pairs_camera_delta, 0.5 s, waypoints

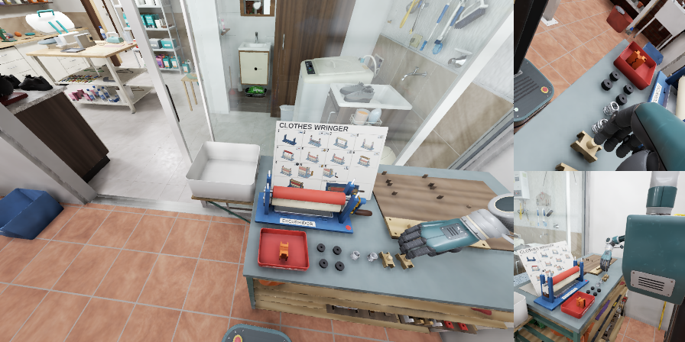R 481 244 526, 0 69 73, -100 4 -3, 56, tips 15 11 124, 21 82 126, 4 82 126, -13 83 122, -27 84 109. Base. Camera 636, 0 -69 -72

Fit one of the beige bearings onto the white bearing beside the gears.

position x=+0 y=+20 z=+24 rotation rx=-0.1 ry=-3.2 rz=-3.2 grip=-24 thumb thumb_x=+0 thumb_y=+13 thumb_z=+0 index index_x=+0 index_y=-13 index_z=+0 middle middle_x=+0 middle_y=-14 middle_z=+0 ring ring_x=+0 ring_y=-13 ring_z=+0 little little_x=+0 little_y=-12 little_z=+0 | base forward=+0 left=+0 turn_left=+0.0
